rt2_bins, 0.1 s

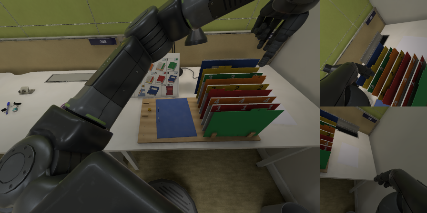R 370 -479 503, 0 0 -100, 100 0 0, 96, tips 15 -12 123, 21 106 124, 4 106 125, -13 107 122, -28 104 102. L 497 -29 474, -1 3 -100, -100 -2 1, 96, tips 15 9 124, 23 -101 125, 6 -104 125, -10 -40 66, -21 -39 60. Base. Head 32 48. Camera 79 38 627, 54 36 -76, 53 -85 -3

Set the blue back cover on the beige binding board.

0 128 128 128 128 128 128 0 128 128 128 128 128 128 128 128 128 128 128 128 128 128 128 125 137 117 133 130 131 24 128 122 129 128 130 129 128 128 128 128 128 128 128 128 127 128 128 128 128 128
